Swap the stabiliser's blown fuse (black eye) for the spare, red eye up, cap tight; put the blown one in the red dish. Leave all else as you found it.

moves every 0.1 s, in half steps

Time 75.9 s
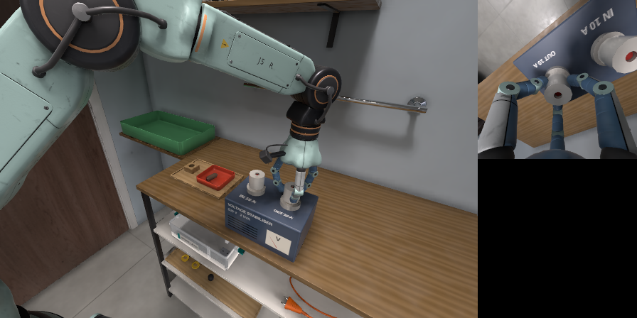C529 R535580355500600500522500598035t500475646i524512646m478513646e456497326

R500498500500602500500
R501498502498600501500
R501500502498602501500
R501498502499600498500
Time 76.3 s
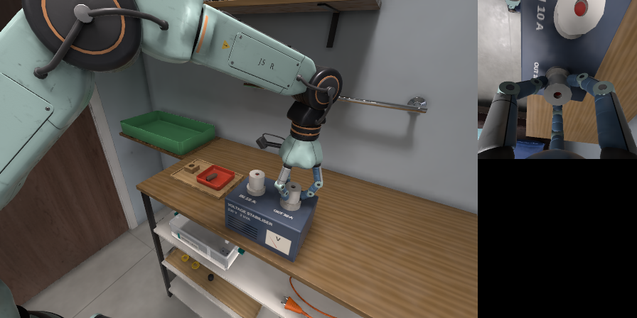C529 R535580355499600500584501554035t500475646i524512646m478513646e456497326

R500498500499600498500
R500500500500602500500i479492490m518488491
R503498500500600500500
R503498500498600501500
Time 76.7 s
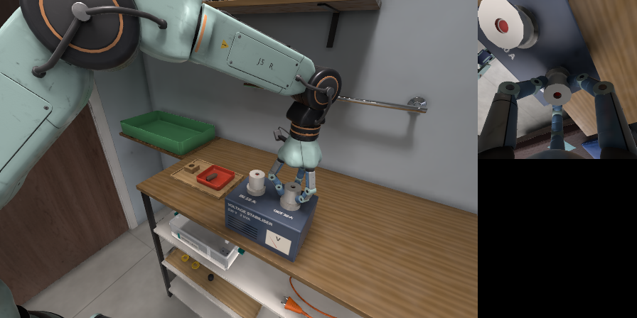C529 R535580355500600500598500481035t500474646i523512646m478512646e456496326

R502500499498600501500
R502500499499598498500
R502498499499600498500
R502498499500600500500
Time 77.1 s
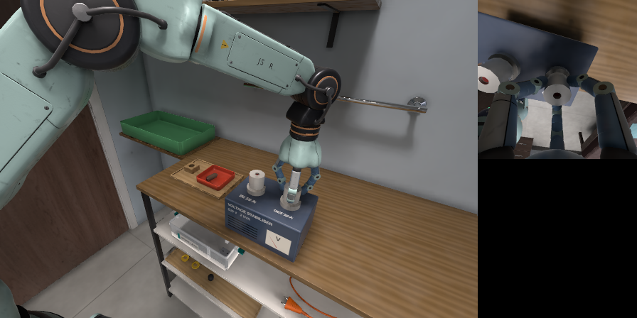C529 R535580355500600500558500419035t500474646i523512646m477512646e456496326

R502500499500602500500
R502498499498598501500
R502498499498572501500i479495491m517486490
R502500499499546498500
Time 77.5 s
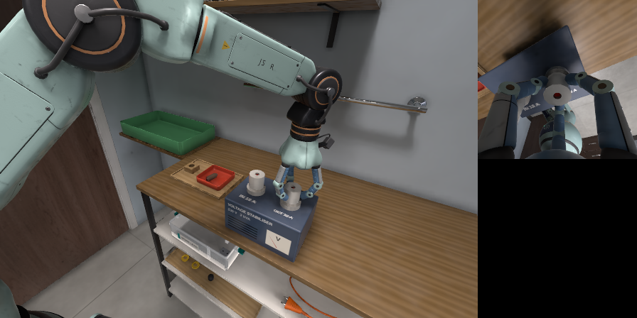C529 R535580355499600500495500400035t500475646i525508645m480517646e456497326

R502498499499524498500i477500491m514481490
Ri476502492m512478491
Ri475503491m511476490
hold
Rt500512496i481500494m511483493
Rt500504499i494500499m503494499
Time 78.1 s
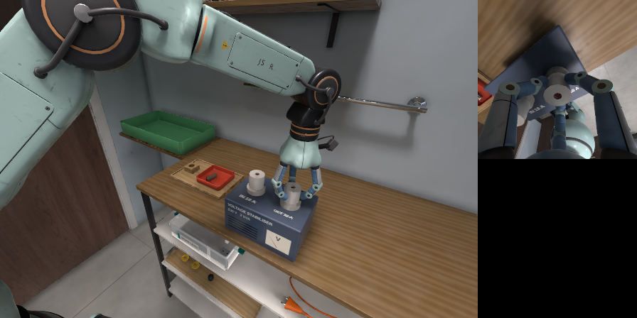C529 R535580355500600500485500401035t500475646i525507645m481518646e456497326

R500498497500500500500t500499500i501500500m499501500
R500498497500502500500t500497500i503502500m497501500
R500494500t500496500i504503500m496502500
R500474500t500485500i512511501m484505500
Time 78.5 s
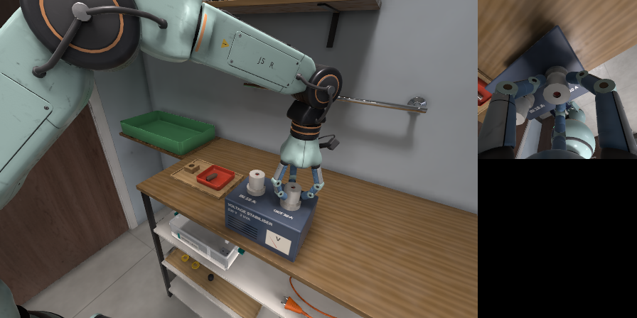C529 R535579355500600500484500401044t500470647i528509646m478520646e456496325

R498454497t500493500i503507501m492500500
R489446483t500486500i511511501m485503500
R479444466i508508500
R463448443i507507500
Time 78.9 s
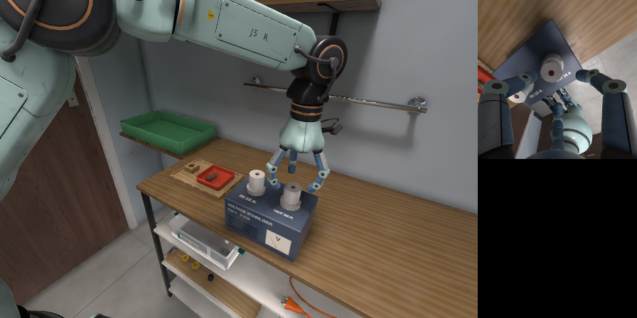C529 R532567350500600500484500401073t500454647i539521647m462523647e452491323

R452452429m496501500
R448448424
R453446430
R464456444
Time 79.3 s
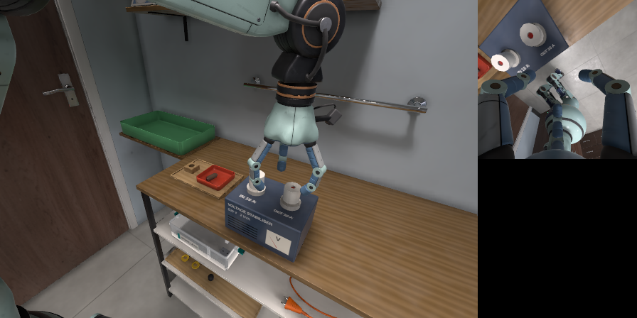C529 R521556334501600501484501401077t500453647i540523647m460524647e438481315

R475470461
R487484480
hold
hold
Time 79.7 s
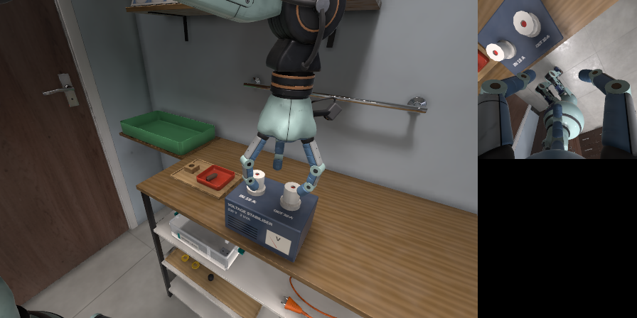C529 R518553330500600500484500401077t500453647i540523647m460524647e434478313

hold
hold
hold
hold
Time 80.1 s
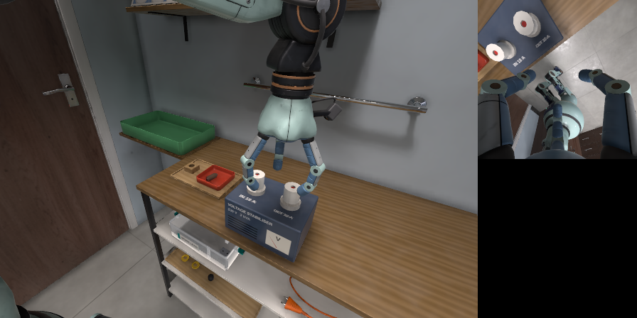C529 R518553330500600500484500401077t500453647i540523647m460524647e434478314

hold
hold
hold
hold
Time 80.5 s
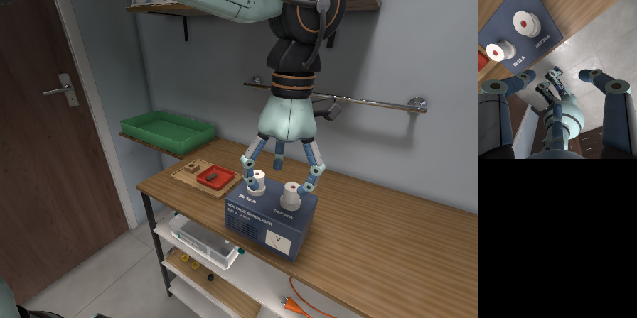C529 R519553330500600500484500401077t500453647i540523647m460524647e434478314

done
